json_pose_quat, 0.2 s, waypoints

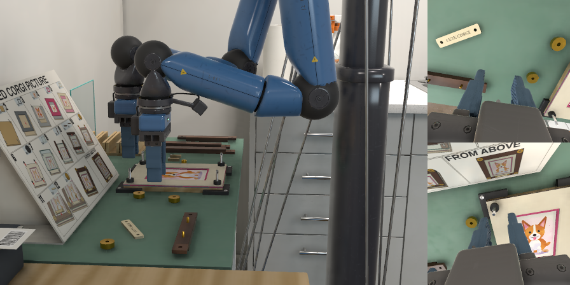R 408 73 90, 1 0 -100, 0 -100 0, 28. L 318 243 91, 0 1 -100, 1 -100 -1, 42. Base. Camera 123 1350 418, 7 -97 -23, -100 -7 0
{"right": {"position": [0.408, 0.073, 0.090], "rotation": [0.000, -1.000, -0.001, -0.003], "gripper": 0.028}, "left": {"position": [0.318, 0.243, 0.091], "rotation": [0.003, -1.000, -0.004, 0.001], "gripper": 0.042}, "base": [0.000, 0.000, 0.000]}

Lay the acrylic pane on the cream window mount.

{"right": {"position": [0.399, 0.028, 0.105], "rotation": [-0.001, -1.000, -0.001, 0.000], "gripper": 0.039}}
